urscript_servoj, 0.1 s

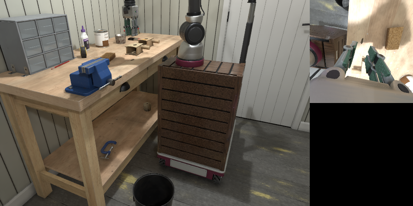R joints 55 -3 127 0 56 -49, 411 -409 1050, 0 0 -100, -10 -99 0, 34. Camera 1577 265 1277, -81 -36 -47, -41 91 0
servoj([0.9519, -0.0453, 2.2109, 0.0042, 0.9761, -0.8493])
rq_move(178)

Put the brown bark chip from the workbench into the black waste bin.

servoj([0.9587, -0.0219, 2.2393, 0.0039, 0.9258, -0.8473])
